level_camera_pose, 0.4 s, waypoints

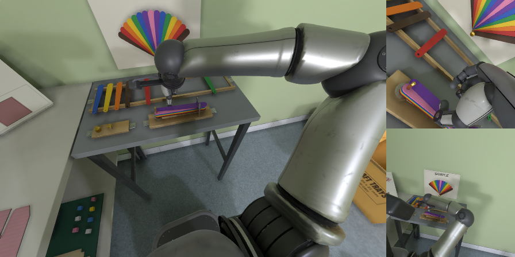R -82 307 358, -8 100 -3, -17 2 98, 13, tips 14 21 91, 14 58 92, 5 36 62, -8 34 55. Base. Camera 389, 0 79 61, 100 0 0
R479577340492600497483502598013t500500500i500500500m500500500r500500500 B500500500

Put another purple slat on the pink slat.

R480578339502600493483507598014t500499499r500500499
